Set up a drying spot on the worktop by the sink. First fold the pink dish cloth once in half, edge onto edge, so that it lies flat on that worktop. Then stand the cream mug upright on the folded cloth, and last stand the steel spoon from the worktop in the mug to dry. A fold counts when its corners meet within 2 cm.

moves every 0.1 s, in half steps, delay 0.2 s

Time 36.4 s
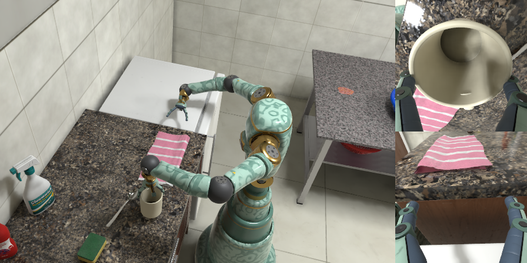C545 R498814584480526405402500521083t500451596i500549597e564779612 L480787450500600500403500476076t500543597i500456597e538741423

R503498499 L511498600
L511498600
L511498600
L511498600
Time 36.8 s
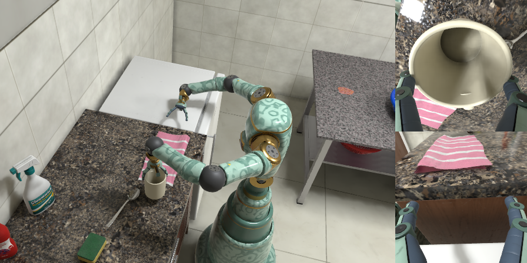C545 R498814584480525405402500521083t500451596i500549597e564779612 L482787472500600500403500476076t500543597i500456597e532737431

L511498600
L512498599
L512498599e473488578
L512498599e475490586
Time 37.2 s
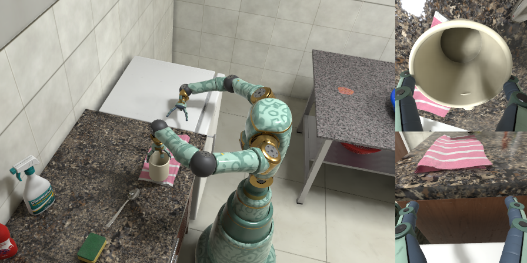C545 R498814585480525405402500521083t500451596i500549597e564779612 L484787494500600500403500476076t500543597i500456597e524735443

L511498598e479502584
L509504585
L508510565
L507518540
